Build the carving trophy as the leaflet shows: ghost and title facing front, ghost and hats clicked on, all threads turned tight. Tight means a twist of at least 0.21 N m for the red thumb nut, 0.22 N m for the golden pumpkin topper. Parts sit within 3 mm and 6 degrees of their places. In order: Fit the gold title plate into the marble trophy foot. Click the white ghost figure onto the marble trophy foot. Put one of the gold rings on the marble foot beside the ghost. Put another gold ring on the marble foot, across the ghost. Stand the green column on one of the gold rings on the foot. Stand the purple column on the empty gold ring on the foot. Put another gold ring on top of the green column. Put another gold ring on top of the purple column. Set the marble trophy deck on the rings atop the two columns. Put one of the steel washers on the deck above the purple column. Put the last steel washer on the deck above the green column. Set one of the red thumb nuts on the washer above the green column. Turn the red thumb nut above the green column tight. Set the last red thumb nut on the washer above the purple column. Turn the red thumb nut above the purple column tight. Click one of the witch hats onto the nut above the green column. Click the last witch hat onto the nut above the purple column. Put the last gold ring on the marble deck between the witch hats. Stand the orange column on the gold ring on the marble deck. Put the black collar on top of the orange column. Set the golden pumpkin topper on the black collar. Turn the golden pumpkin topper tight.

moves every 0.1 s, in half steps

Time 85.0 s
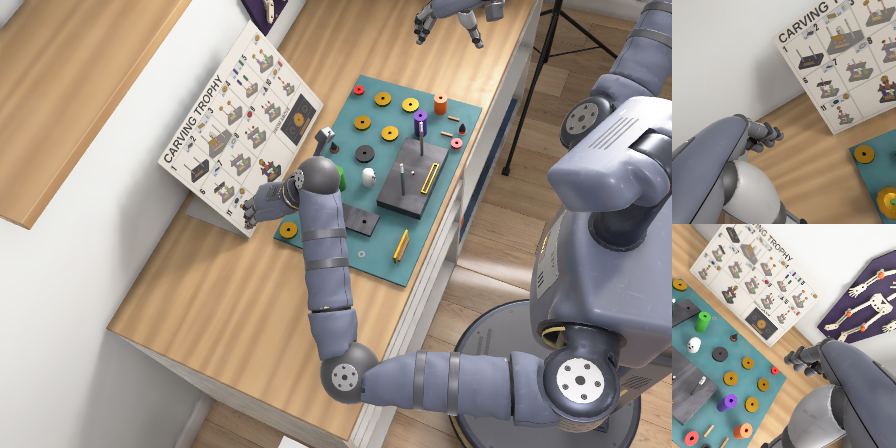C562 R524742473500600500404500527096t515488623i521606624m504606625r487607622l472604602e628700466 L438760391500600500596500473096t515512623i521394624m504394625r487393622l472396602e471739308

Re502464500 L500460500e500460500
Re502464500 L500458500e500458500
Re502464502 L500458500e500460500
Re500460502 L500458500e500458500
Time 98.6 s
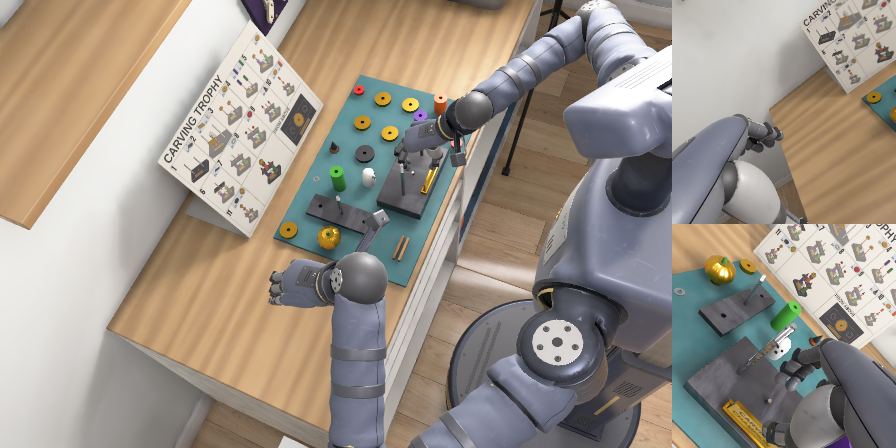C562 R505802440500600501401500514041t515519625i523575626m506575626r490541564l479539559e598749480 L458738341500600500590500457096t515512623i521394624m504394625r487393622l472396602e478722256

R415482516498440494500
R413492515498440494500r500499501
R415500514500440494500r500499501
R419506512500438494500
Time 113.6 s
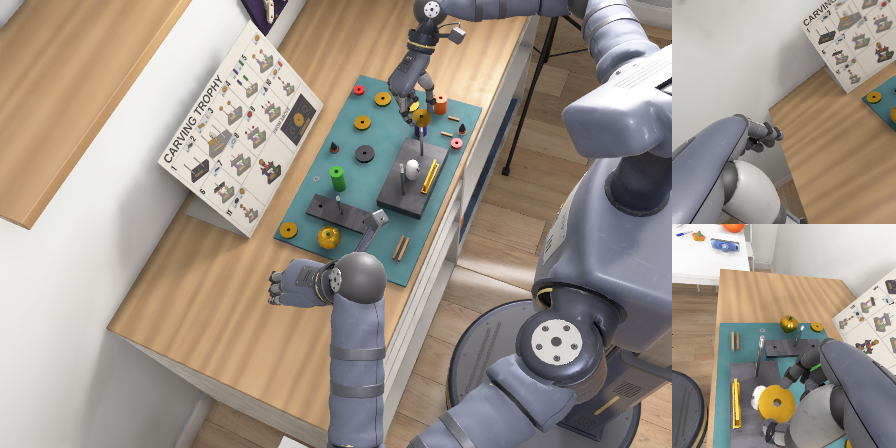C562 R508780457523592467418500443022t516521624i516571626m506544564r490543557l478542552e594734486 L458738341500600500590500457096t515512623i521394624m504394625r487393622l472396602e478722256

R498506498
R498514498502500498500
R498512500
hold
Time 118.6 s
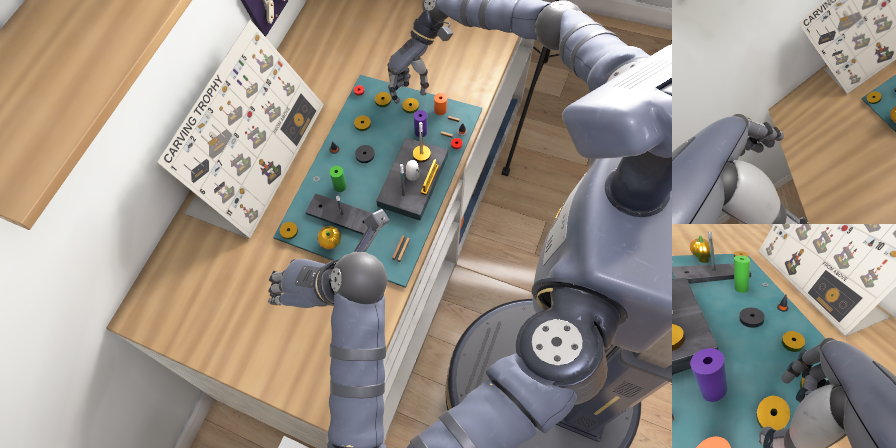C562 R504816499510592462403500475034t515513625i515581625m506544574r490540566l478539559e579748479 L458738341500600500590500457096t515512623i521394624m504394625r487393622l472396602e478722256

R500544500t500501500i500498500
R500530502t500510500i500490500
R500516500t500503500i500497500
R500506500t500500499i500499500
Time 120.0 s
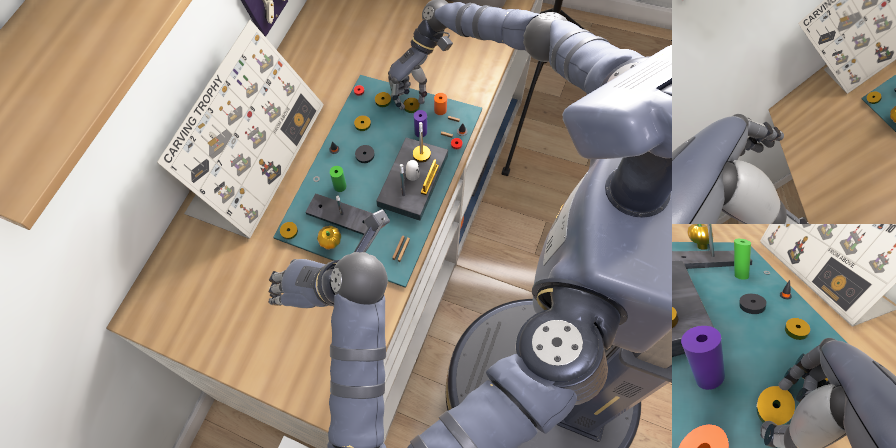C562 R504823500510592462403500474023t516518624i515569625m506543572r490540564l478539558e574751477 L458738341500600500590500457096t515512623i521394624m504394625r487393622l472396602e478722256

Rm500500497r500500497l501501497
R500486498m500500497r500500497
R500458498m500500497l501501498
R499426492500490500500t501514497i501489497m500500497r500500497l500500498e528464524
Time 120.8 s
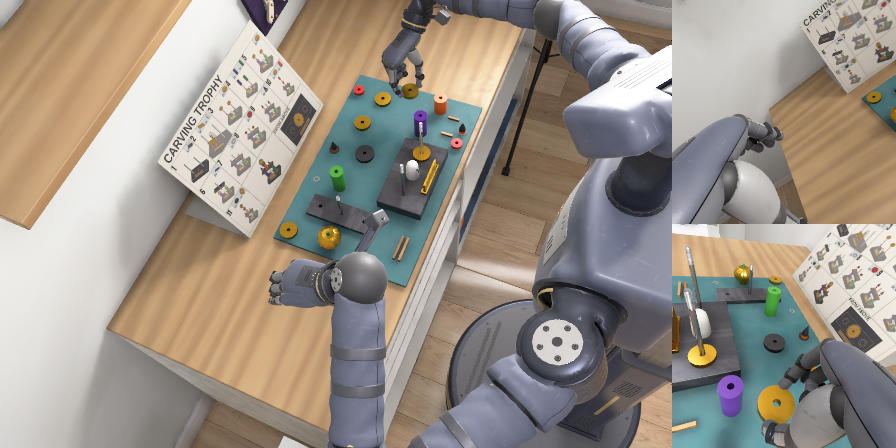C562 R503799492520592466413500450022t516520624i515570626m506544565r490541558l479540552e578741482 L458738341500600500590500457096t515512623i521394624m504394625r487393622l472396602e478722256

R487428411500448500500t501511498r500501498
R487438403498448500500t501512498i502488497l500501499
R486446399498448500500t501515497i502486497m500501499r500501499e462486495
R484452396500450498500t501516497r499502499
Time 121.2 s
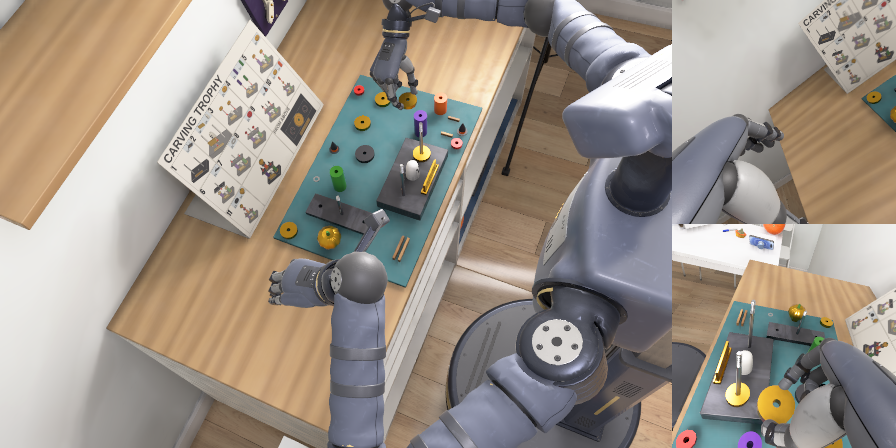C562 R501785472531592476438500421022t516520624i516569625m506545563r490542556l478542551e573738482 L458738341500600500590500457096t515512623i521394624m504394625r487393622l472396602e478722256

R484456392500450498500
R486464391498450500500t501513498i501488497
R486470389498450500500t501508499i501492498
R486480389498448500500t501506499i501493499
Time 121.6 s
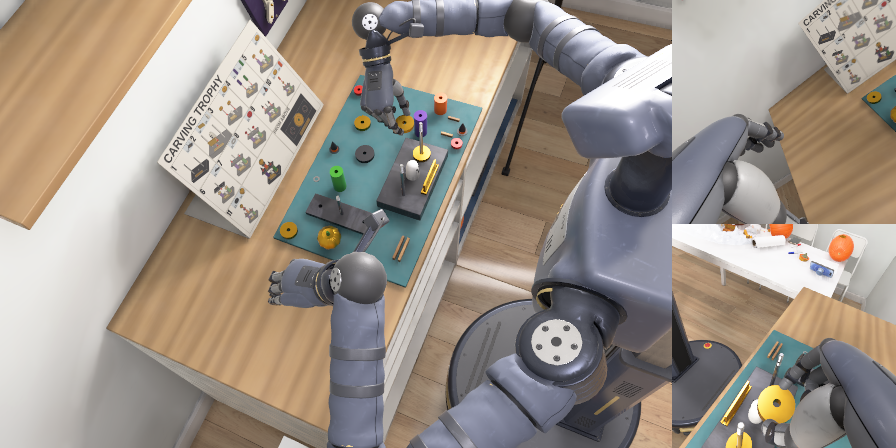C562 R498777449538592489472500404022t516520624i515570625m506545563r490543556l478542551e561738478 L458738341500600500590500457096t515512623i521394624m504394625r487393622l472396602e478722256

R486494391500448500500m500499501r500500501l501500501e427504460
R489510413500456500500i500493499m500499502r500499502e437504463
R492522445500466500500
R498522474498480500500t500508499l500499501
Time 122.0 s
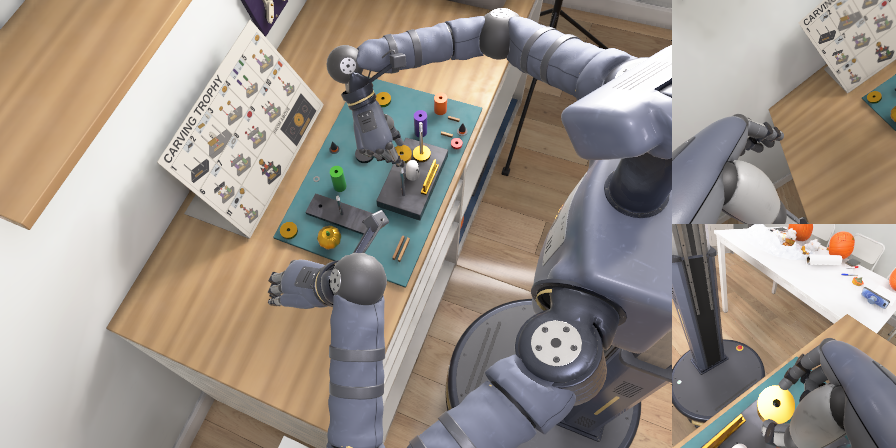C562 R496778431540592502505501400022t516520624i515570626m506544564r490542557l479542552e548739470 L458738341500600500590500457096t515512623i521394624m504394625r487393622l472396602e478722256

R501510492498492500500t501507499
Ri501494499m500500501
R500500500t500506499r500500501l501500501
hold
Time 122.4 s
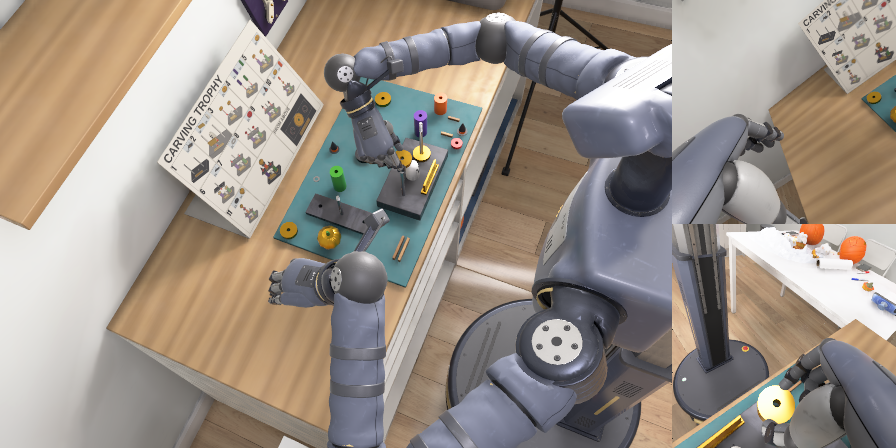C562 R496780430540592503508500400022t516520624i515570626m506544565r490542558l478541553e547740469 L458738341500600500590500457096t515512623i521394624m504394625r487393622l472396602e478722256

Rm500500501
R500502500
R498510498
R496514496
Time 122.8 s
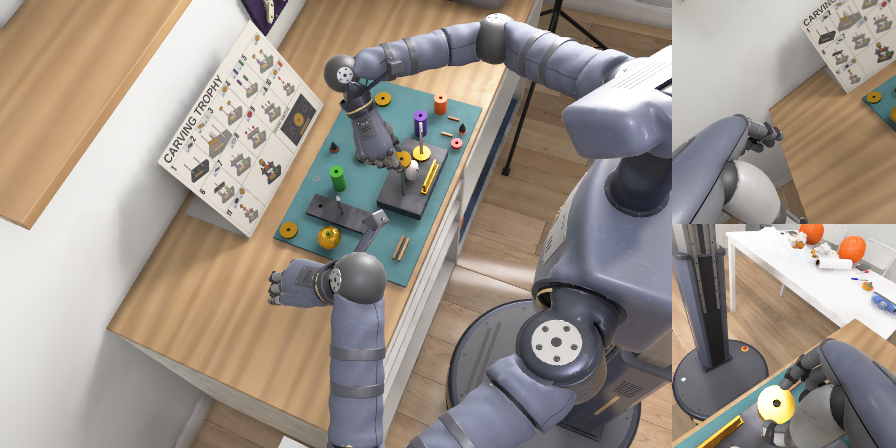C562 R495781430540592503508500400022t516520624i515570626m506544566r490542559l479541553e547740469 L458738341500600500590500457096t515512623i521394624m504394625r487393622l472396602e478722256

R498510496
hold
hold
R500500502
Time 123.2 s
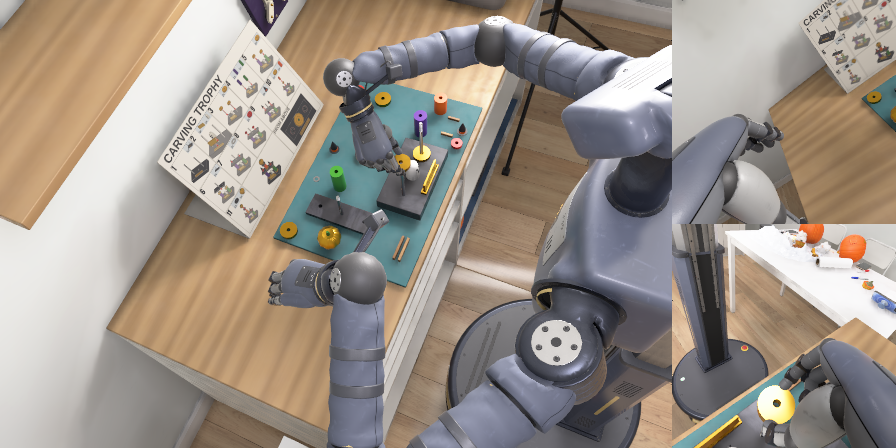C562 R495782429540592503508500400022t516520624i515570626m506544566r490542559l479541553e546741468 L458738341500600500590500457096t515512623i521394624m504394625r487393622l472396602e478722256

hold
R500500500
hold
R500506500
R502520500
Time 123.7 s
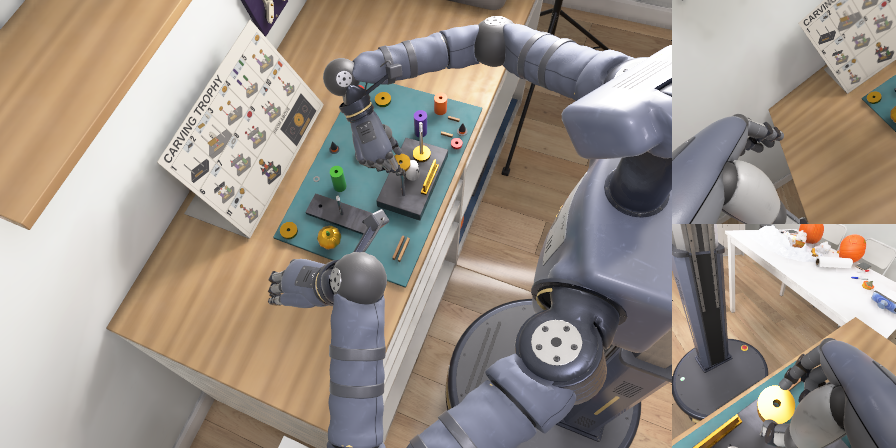C562 R495782430540592503508500400022t516520624i515570626m506544566r490542559l479541553e546741468 L458738341500600500590500457096t515512623i521394624m504394625r487393622l472396602e478722256

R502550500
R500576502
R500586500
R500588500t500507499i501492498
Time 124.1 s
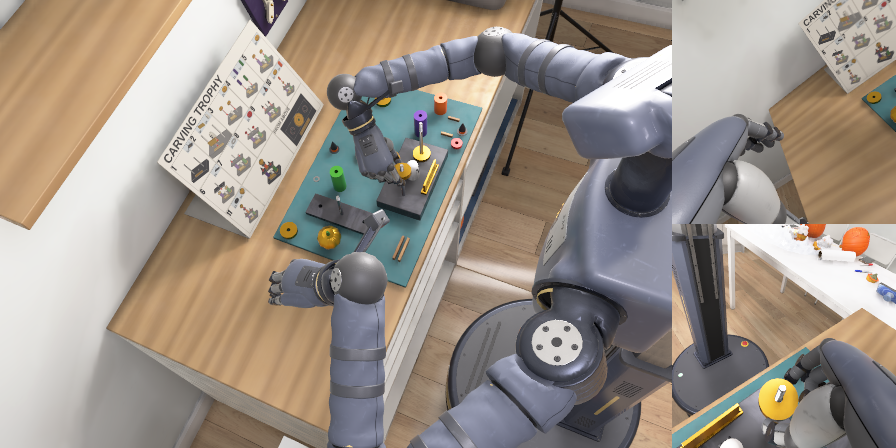C562 R495796430540592503508500400017t516523624i515566625m506544566r490542559l479541553e547747465 L458738341500600500590500457096t515512623i521394624m504394625r487393622l472396602e478722256

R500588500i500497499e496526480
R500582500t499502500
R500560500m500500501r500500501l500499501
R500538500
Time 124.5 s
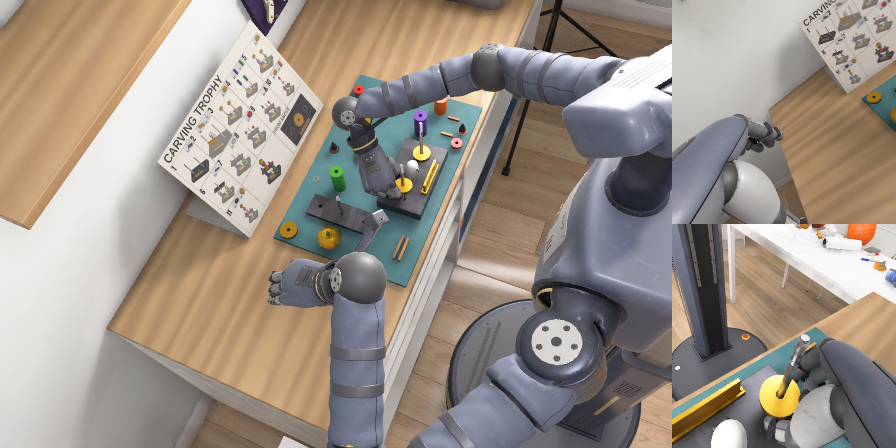C562 R495813430540592503508500400014t515525624i515564624m506544566r490542559l479541553e545752461 L458738341500600500590500457096t515512623i521394624m504394625r487393622l472396602e478722256

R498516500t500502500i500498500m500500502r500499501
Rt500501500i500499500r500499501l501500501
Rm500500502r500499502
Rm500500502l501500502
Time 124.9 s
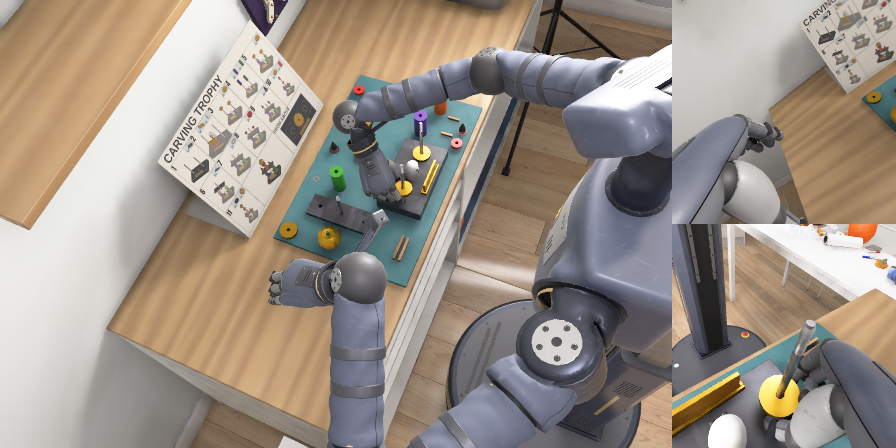C562 R495815430540592503508500400014t515525624i515565625m506544568r490541561l479540555e545753460 L458738341500600500590500457096t515512623i521394624m504394625r487393622l472396602e478722256

Rt500500501i500500501l500500501
R502498500t500500501i500499500m500500499r500500499l500500499
Rt500499500i500501500
Rt500498499i500502499l500500499
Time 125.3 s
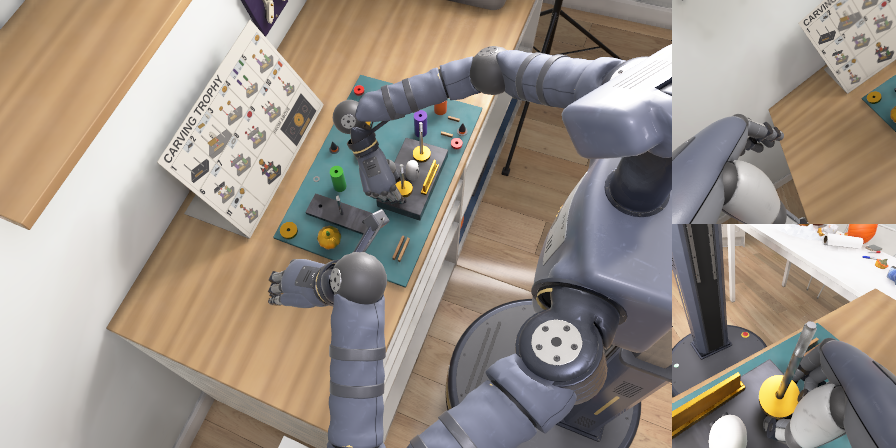C562 R495815430540592503508500400015t515524625i515565625m507544568r490541561l479540555e545753460 L458738341500600500590500457096t515512623i521394624m504394625r487393622l472396602e478722256

Rt500497499i500504500
Rt500495500i500506500
Rt500491500i500511500m500500502r500500502l500500502
Ri500510500m500500505r500500504l500500503
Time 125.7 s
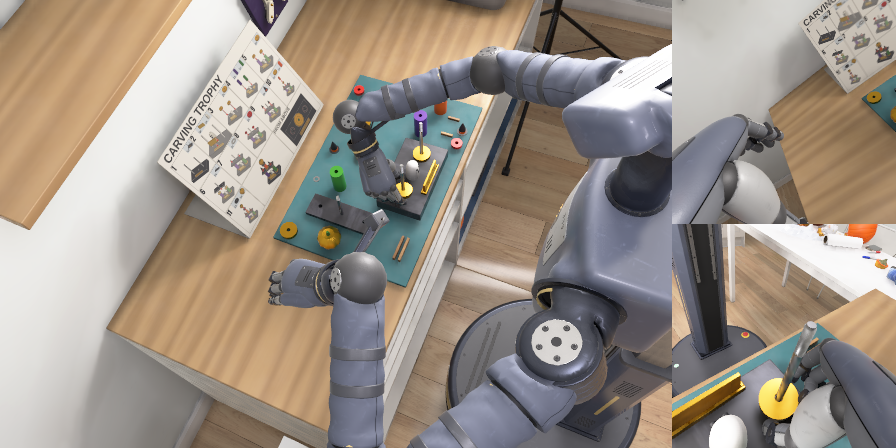C562 R495815430540592503508500400024t515519624i515572625m507544568r490541561l478540555e545753460 L458738341500600500590500457096t515512623i521394624m504394625r487393622l472396602e478722256

Rt500494500i500508500m500500505r500500504
Rm500500504r500500502
R500494500r500500502l501500502
R500474500
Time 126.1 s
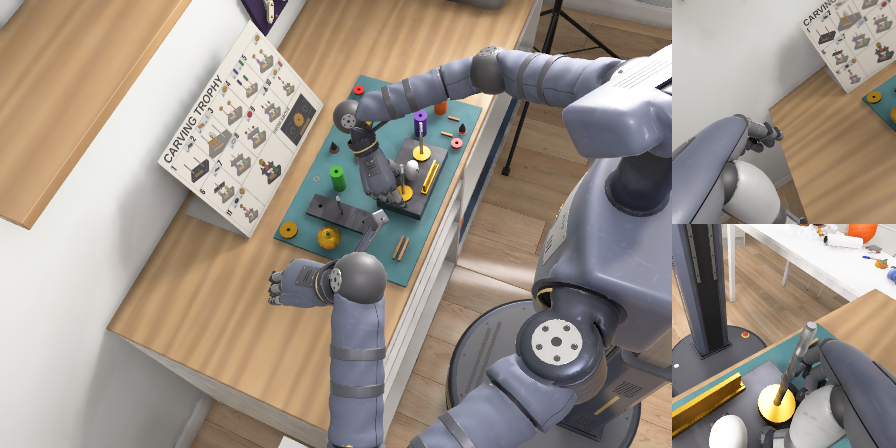C562 R495815430540592503508500400033t515513624i515580625m507544573r490541565l478540558e545753460 L458738341500600500590500457096t515512623i521394624m504394625r487393622l472396602e478722256

R500456500
R500452500m500500501l500499501
R500460500
R500478500
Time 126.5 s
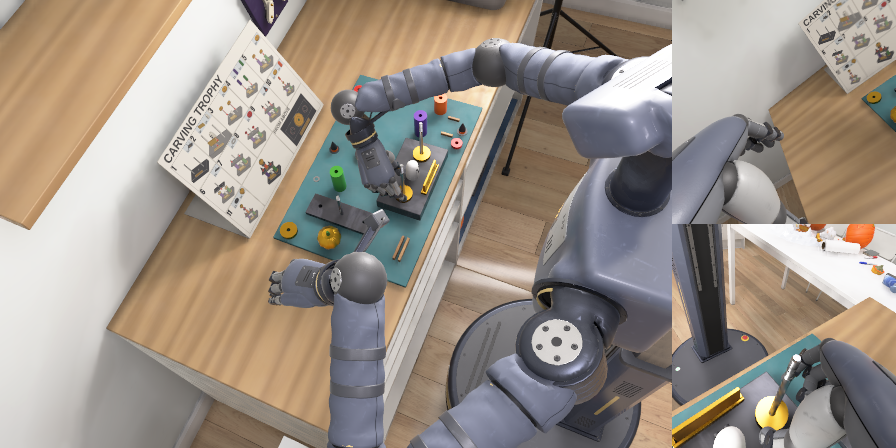C562 R495805430539592503508500400034t515513624i515580625m507544574r490541566l479539560e546750463 L458738341500600500590500457096t515512623i521394624m504394625r487393622l472396602e478722256

hold
hold
Ri500501501
Rt500497501i501505502m499500505
Rt500489501i503512502m498506524
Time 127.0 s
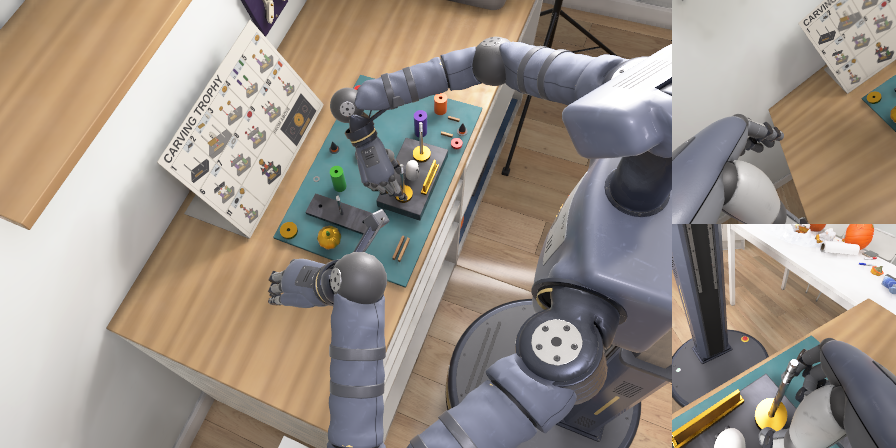C562 R495805430540592503508500400037t515511625i516584626m506543578r490541566l478539560e546750463 L458738341500600500590500457096t515512623i521394624m504394625r487393622l472396602e478722256

Rt500481500i505520499m498530544
Rt500479498i506519498m498553543
Rt500485498i506513498m499548526
Ri504506499m503536507
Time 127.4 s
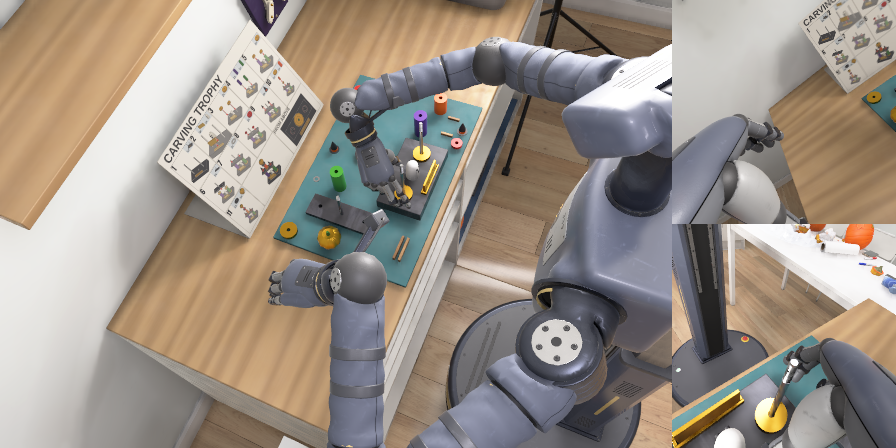C562 R495805430540592503508500400095t515489623i523605624m504594626r490541566l478539560e546750463 L458738341500600500590500457096t515512623i521394624m504394625r487393622l472396602e478722256

Rm503517500
hold
R500496500
R498484500500502502500m500501500
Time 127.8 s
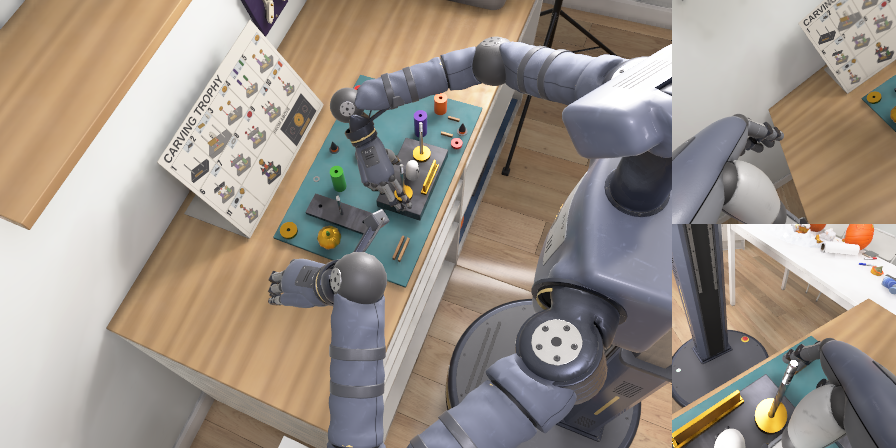C562 R495804430540592503508500400096t515488623i524606624m507606625r490541566l478539560e546750463 L458738341500600500590500457096t515512623i521394624m504394625r487393622l472396602e478722256

R494470504500504504500t500504501i500492501m500495500
R481468509499510508500t500511501i500485501m500488500
R469474514499514510500t500512501i500486501m500488500
R461480517501516512500t500513500i500489500m500488500
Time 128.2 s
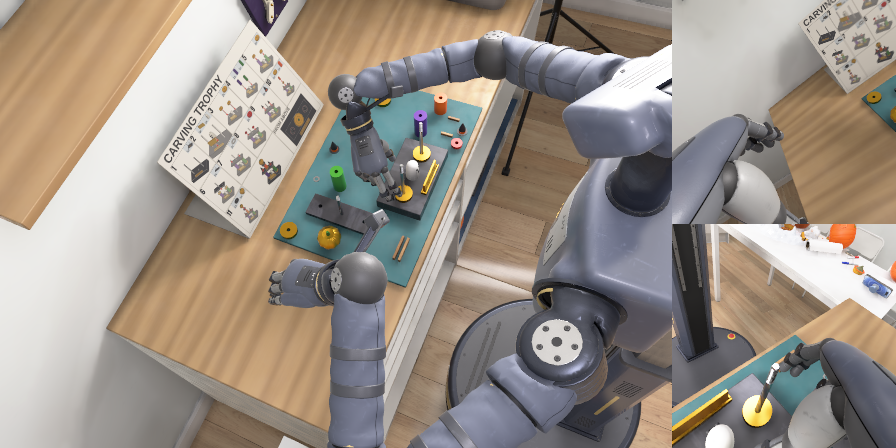C562 R490798432534594500500500400079t515499624i524591626m506594625r490541566l478539560e547747465 L458738341500600500590500457096t515512623i521394624m504394625r487393622l472396602e478722256

R457486517501516512500t500511500i500488500m500488500e492482503
R454488519501516512500t500513500i500489500m500488500
R452490518501516514500t500513500i500489500m500488500
R454492519501516514500t500510500i500495500m500495500
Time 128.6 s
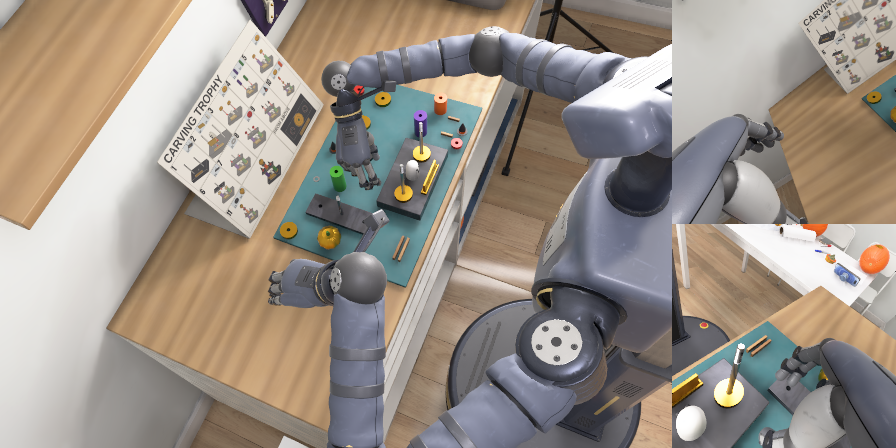C562 R480796435525597497488500401049t515514624i524578626m506580625r490541566l478539560e545744465 L458738341500600500590500457096t515512623i521394624m504394625r487393622l472396602e478722256

R455494517501516512500t500503500i500496500m500495500
R453496516503516512500t500502500m500496500
R452498518503516512500i500497500m500498500
R454498519503516512500t500507499i499496499m500496499r500500498l501501498
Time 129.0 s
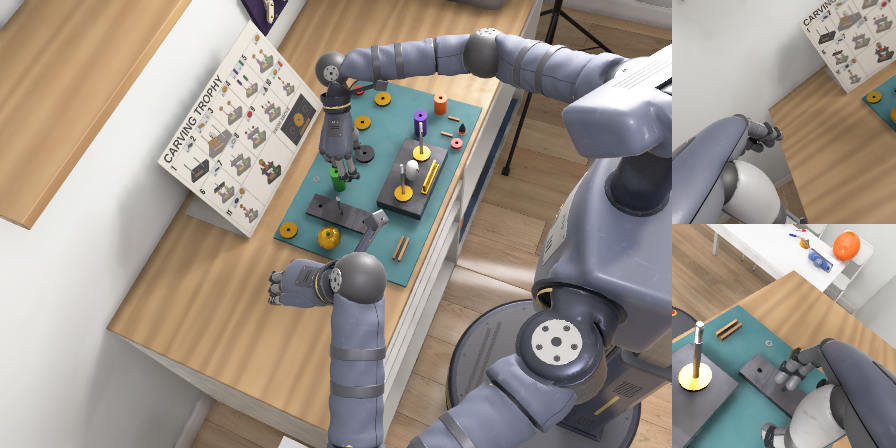C562 R469795439516599496476500403043t515517624i524574626m506576625r490541566l478539560e542743463 L458738341500600500590500457096t515512623i521394624m504394625r487393622l472396602e478722256

R455502517503514512500t500502500i500499500m500498500r500499500l501500500
R459504517505514512500i500502500m500499500r500500501
R463508513505516512500t500498500l500500501
R471510510505516514500m500501500
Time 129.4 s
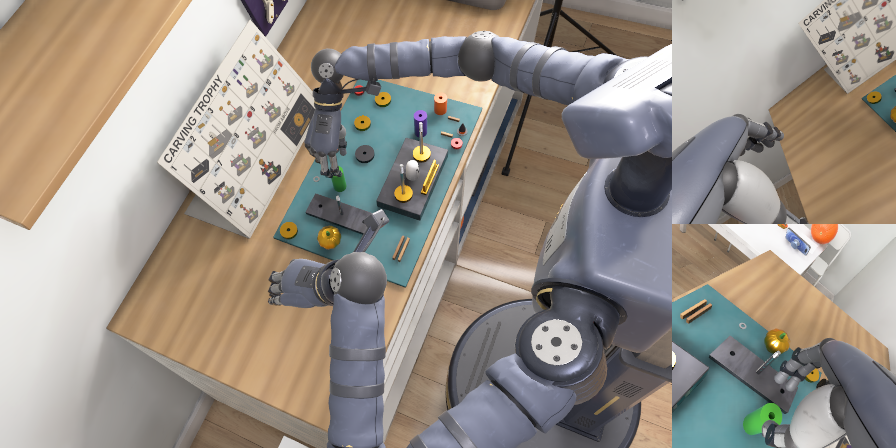C562 R460797442507600498465500406041t515519624i524575625m506575625r490540566l479539560e539743461 L458738341500600500590500457096t515512623i521394624m504394625r487393622l472396602e478722256

R479512508505516512500t500499500
R490512505503514510500
R496512502504508506500
R500506500502504504500
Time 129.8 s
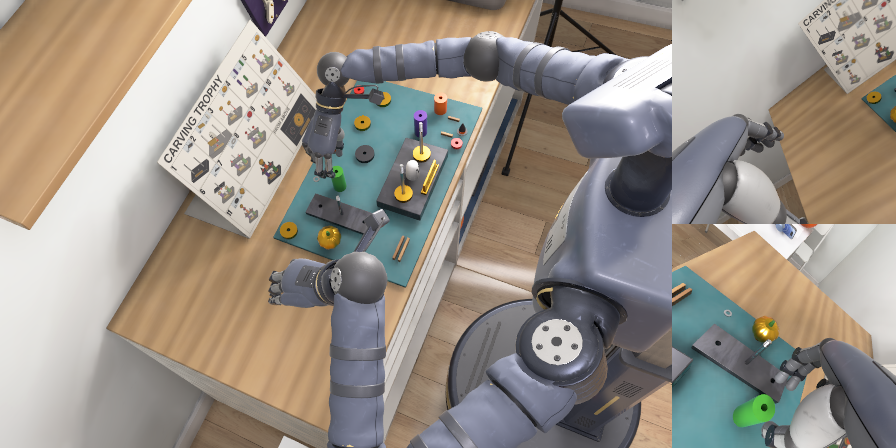C562 R458799443501600500458501409042t515518624i524576625m506575625r490541566l479539560e542745463 L458738341500600500590500457096t515512623i521394624m504394625r487393622l472396602e478722256

hold
R500500500
hold
R500506500
R500526500
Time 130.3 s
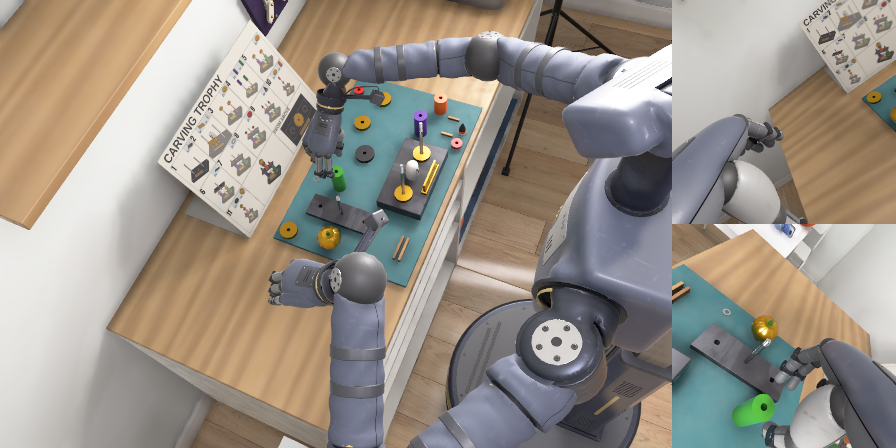C562 R458799444500600500457500410042t515518624i524576625m506575625r490541566l479539560e543745463 L458738341500600500590500457096t515512623i521394624m504394625r487393622l472396602e478722256

R502544500e495510492
R502546500
R500538500t500505500i500495500m500495500
R500526500
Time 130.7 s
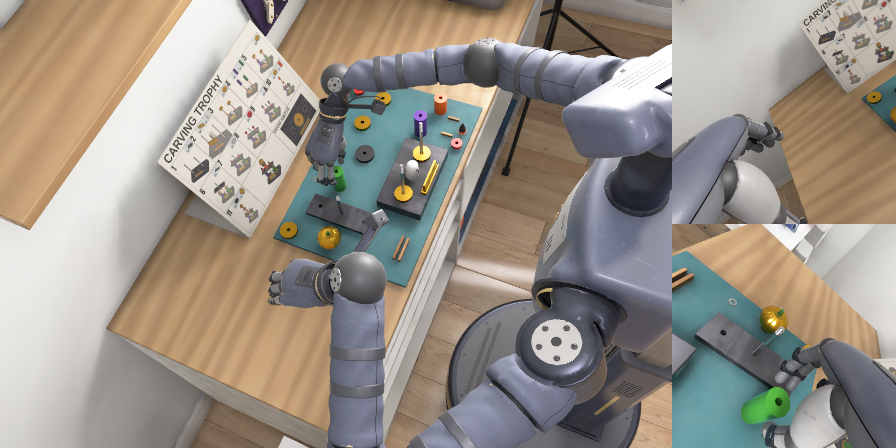C562 R458808444500600500458500409040t515519624i524575625m506574625r490541566l479539560e542748461 L458738341500600500590500457096t515512623i521394624m504394625r487393622l472396602e478722256

R500514500t501510498i500495499m500496499r500500499l500500499
Rt500502500i500496500m500497500r500499500l500499500
R500502500t500503500i500495500m500496500l500499500
Rl500500501
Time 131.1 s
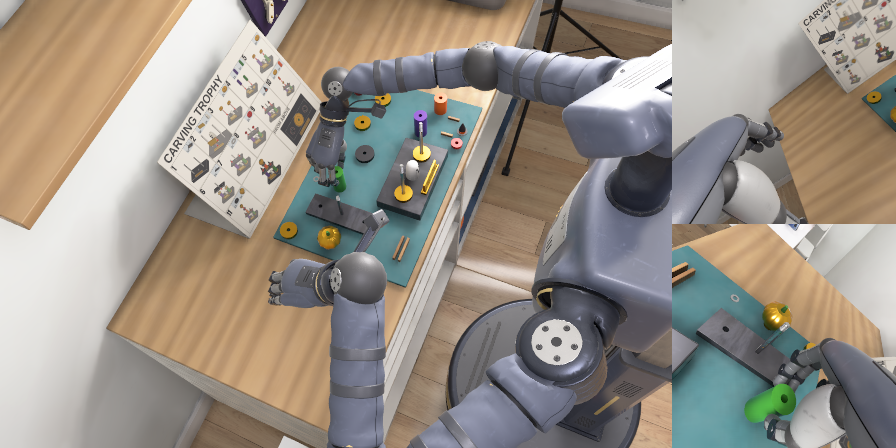C562 R458810444500600500458500409029t515525624i524568625m506569625r490540566l479538560e542749460 L458738341500600500590500457096t515512623i521394624m504394625r487393622l472396602e478722256

Rt500503500i500496500m500496500
Rt500505499m500498499r500501499l500501500
Rt502518495i499491497m500492497r500500498l501500498
R502496500t503530489i498485495m499487495r500500497l501500497
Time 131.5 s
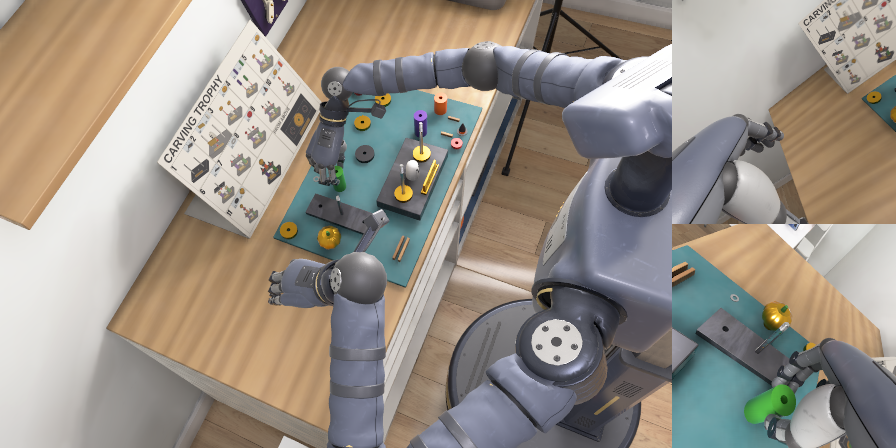C562 R458810444500600500458500409024t515527624i524566625m506566624r490540565l479539559e542749460 L458738341500600500590500457096t515512623i521394624m504394625r487393622l472396602e478722256

R502474500t503531487i498484494m499486494r500500497
R506448500t503531488i497483494m499486494r500500497l501500497
R518422505t503530489r500500497
R533412509t503528490i497483495m500487495r500500497l501500498
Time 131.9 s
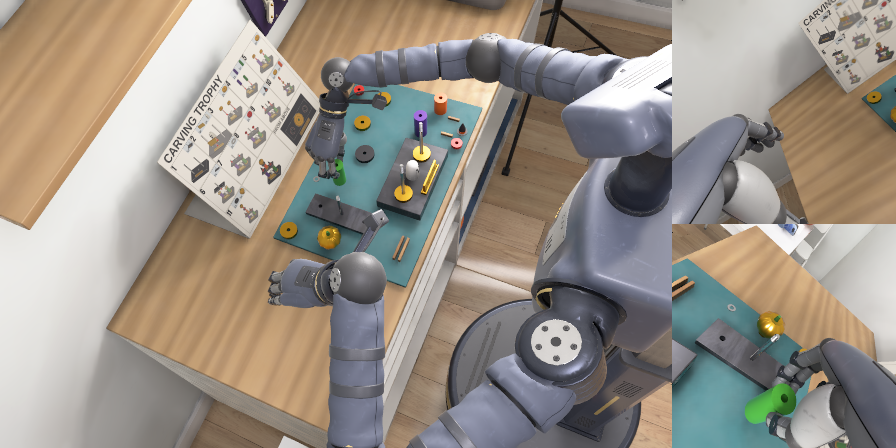C562 R459801444500600500457500409022t515529624i523566625m506565624r490540562l479539556e545746464 L458738341500600500590500457096t515512623i521394624m504394625r487393622l472396602e478722256

R549412514t503525491i498486496m500489496r500500497l500500498
R563420515t502520494i499488497m500491497l500500498e558470553
R571426517t502516495i499490497m500493497r500501497l500500498
R575432520t501512497i499491498m500495498l500501498
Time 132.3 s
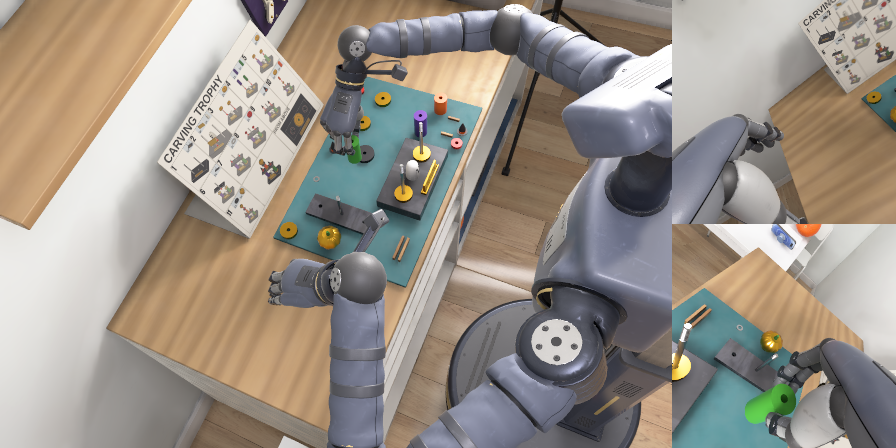C562 R472783447499600501457500410023t515528624i524566625m506565625r491540559l479539553e557740475 L458738341500600500590500457096t515512623i521394624m504394625r487393622l472396602e478722256

R581440520t501510498i499493498m500496499
R585446521r499501499l500501499
R587450523t501513497i499492498r499501499l500501499
R589456523m500495498
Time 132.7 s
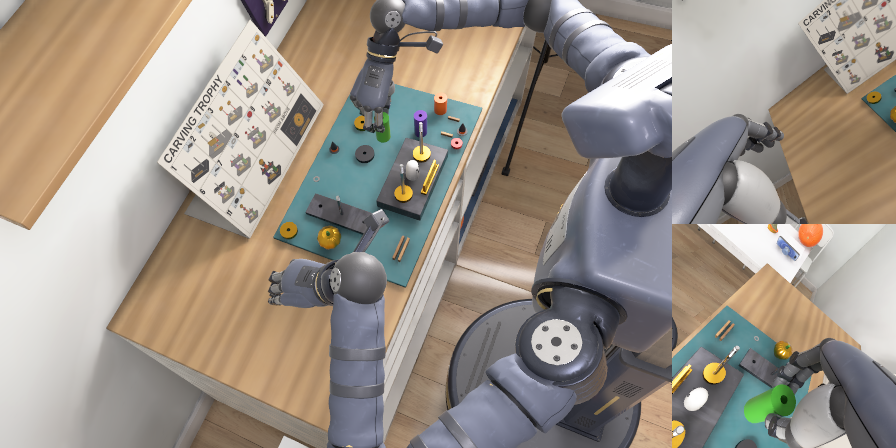C562 R490771452499600501457500410023t515527624i524566625m506565625r490541557l479540552e574735483 L458738341500600500590500457096t515512623i521394624m504394625r487393622l472396602e478722256

R589466523r500501499l500501499
R583476522r500502499
R561494517e562480509
R537506509e538484505
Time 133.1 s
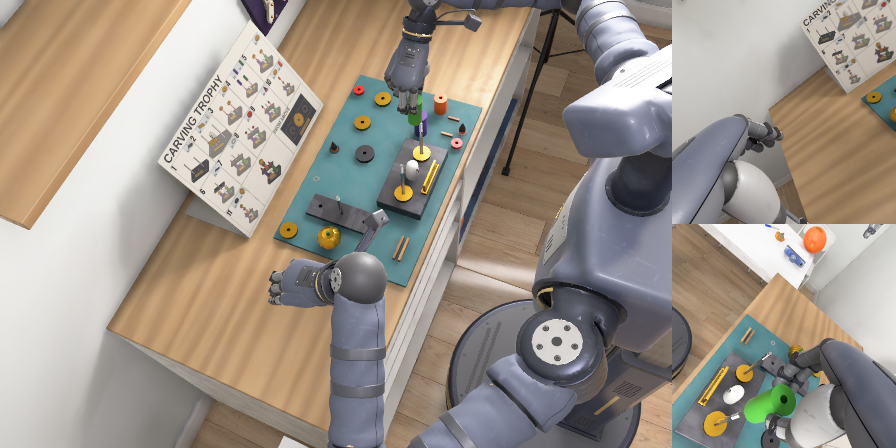C562 R506766456499600501457500410023t515527624i524566625m506565625r490543556l478541551e591730486 L458738341500600500590500457096t515512623i521394624m504394625r487393622l472396602e478722256

R516508503
R504502502500500498500
R500500500
hold
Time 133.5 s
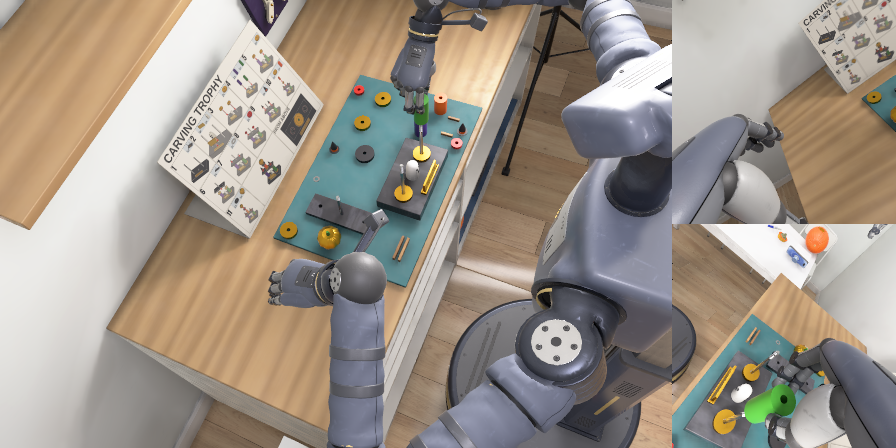C562 R509767457500600500457500410023t515527624i524566625m506565625r490543556l478542551e593729487 L458738341500600500590500457096t515512623i521394624m504394625r487393622l472396602e478722256

R500502500
R498510500t502512497m500496499
R498520500
R500522500
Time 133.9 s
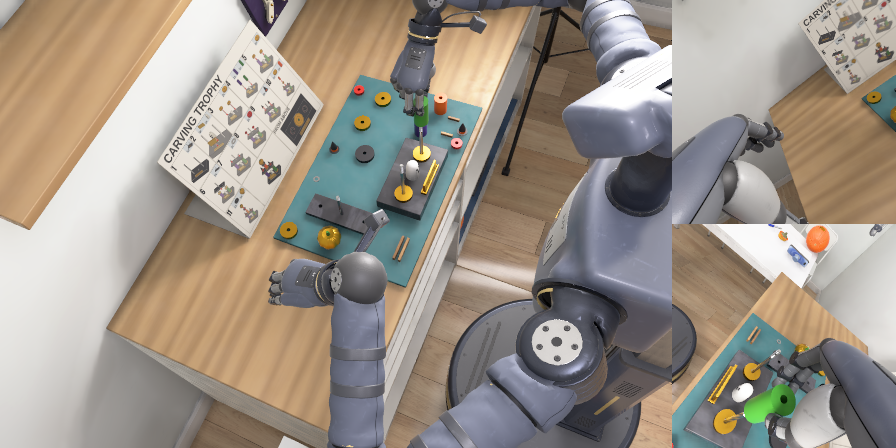C562 R508769457500600501457501410023t515527624i524566625m506565625r490543556l478542551e593730487 L458738341500600500590500457096t515512623i521394624m504394625r487393622l472396602e478722256

R500524500
R500544500
R500568498t501512497
R500578500
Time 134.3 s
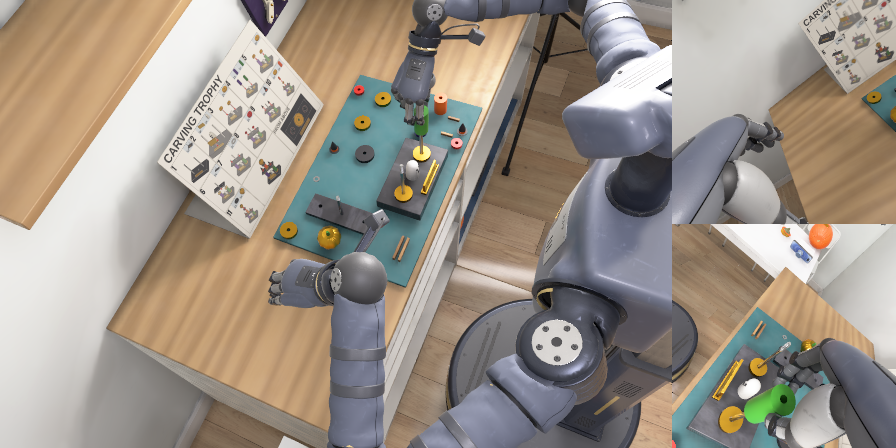C562 R508779456500600500457501410023t515527624i524566626m506565625r490543556l478542551e593733486 L458738341500600500590500457096t515512623i521394624m504394625r487393622l472396602e478722256

R500580500
R500580500
R502574500
R500556500
